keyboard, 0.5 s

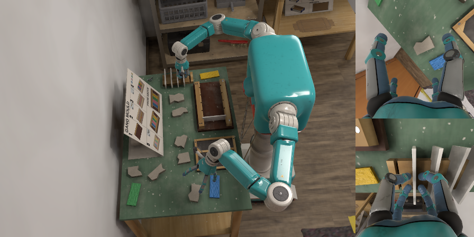R -122 1483 1340, 0 100 0, -74 0 68, 25, tips 0 -19 123, 19 0 123, 0 19 123, -18 0 123. L -44 1363 606, -43 89 -17, -3 18 98, 126, tips 0 73 123, 73 0 123, 0 -73 123, -73 0 123. Base. Camera 1509, -9 82 56, 99 11 0

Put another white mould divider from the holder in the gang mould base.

R> x14 thumb 0 9 0 index -10 0 1 middle 0 -7 0 ring 6 0 0
